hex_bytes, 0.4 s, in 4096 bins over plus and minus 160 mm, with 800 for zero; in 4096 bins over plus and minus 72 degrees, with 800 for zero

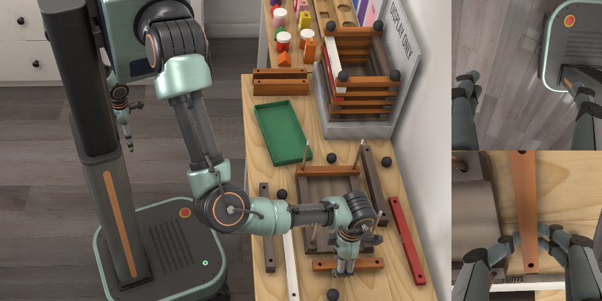R 294 1214 641, 0 100 0, 3 0 -100, 18, tips 0 -15 144, 12 20 146, -12 20 146. L -352 1447 1279, 0 100 0, 36 0 -93, 126, tips 0 75 145, 12 -74 147, -12 -74 147. Base. Camera 2044, 1 77 64, 100 -1 0

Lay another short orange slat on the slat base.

8C974B373800800800FAB8007F980D800800800800800800800800800800800800000800800800800800800800800800800800800
